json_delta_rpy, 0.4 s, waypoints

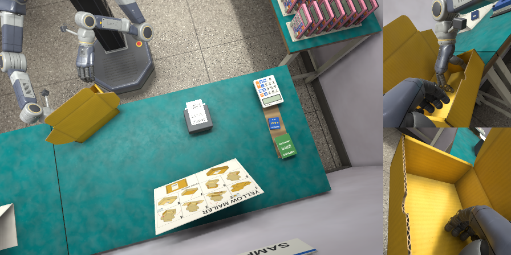R 610 -128 797, 2 0 -100, 18 98 1, 69, tips 15 5 124, 21 89 125, 4 89 125, -13 90 122, -28 91 108. L 419 -25 886, 27 -12 -96, -87 40 -29, 71, tips 15 -4 124, 21 -89 125, 4 -89 125, -13 -90 122, -27 -89 109. Base. Camera 1005 338 1937, -19 4 -98, 25 97 0

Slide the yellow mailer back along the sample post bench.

{"right": {"position": {"x": -1.7, "y": -1.7, "z": -10.4}, "rotation": {"roll": -1.3, "pitch": 0.9, "yaw": -0.2}, "grip": 0.81, "thumb": {"thumb_x": 0.9, "thumb_y": -2.0, "thumb_z": 1.0}, "index": {"index_x": 0.0, "index_y": 0.0, "index_z": 1.0}, "middle": {"middle_x": -1.5, "middle_y": 10.4, "middle_z": 1.3}, "ring": {"ring_x": 0.0, "ring_y": -0.2, "ring_z": -0.2}, "little": {"little_x": 0.1, "little_y": -0.1, "little_z": -0.1}}, "left": {"position": {"x": -1.8, "y": -65.8, "z": -43.8}, "rotation": {"roll": -1.6, "pitch": -2.7, "yaw": 7.5}, "thumb": {"thumb_x": 0.0, "thumb_y": -0.1, "thumb_z": 0.0}, "index": {"index_x": 0.1, "index_y": -0.2, "index_z": 0.0}, "middle": {"middle_x": 0.0, "middle_y": -0.4, "middle_z": -0.1}, "ring": {"ring_x": 0.0, "ring_y": 0.2, "ring_z": 0.0}, "little": {"little_x": -0.7, "little_y": -2.5, "little_z": -0.9}}, "base": {"forward": 0.1, "left": -0.1, "turn_left": 0.0}}
